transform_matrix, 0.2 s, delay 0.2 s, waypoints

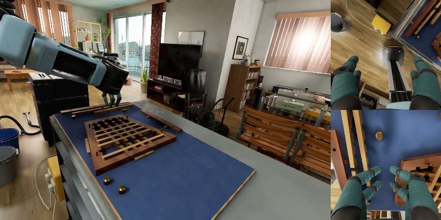R 543 -217 82, -2 0 -100, -48 -88 1, 17, tips 19 -17 131, 19 16 131, -19 16 131, -19 -16 131. L 386 144 308, 0 0 -100, 0 -100 0, 112, tips 19 66 131, 19 -66 131, -19 -66 131, -19 66 131. Base. Camera -172 -666 372, 91 21 -35, 25 -97 8
right matrix: 0.875 -0.484 -0.020 0.543 -0.484 -0.875 -0.002 -0.217 -0.016 0.011 -1.000 0.082; gripper: 0.017; thumb: 0.019 -0.017 0.131; index: 0.019 0.016 0.131; middle: -0.019 0.016 0.131; ring: -0.019 -0.016 0.131
left matrix: 1.000 0.000 -0.001 0.386 0.000 -1.000 0.003 0.144 -0.001 -0.003 -1.000 0.308; gripper: 0.112; thumb: 0.019 0.066 0.131; index: 0.019 -0.066 0.131; middle: -0.019 -0.066 0.131; ring: -0.019 0.066 0.131
base: 0.000 0.000 0.000

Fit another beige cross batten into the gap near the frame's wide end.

right matrix: 0.879 -0.477 0.000 0.581 -0.477 -0.879 0.001 -0.177 0.000 -0.001 -1.000 0.080; thumb: 0.019 -0.016 0.131
left matrix: 1.000 0.000 0.000 0.385 0.000 -1.000 0.001 0.144 0.000 -0.001 -1.000 0.308
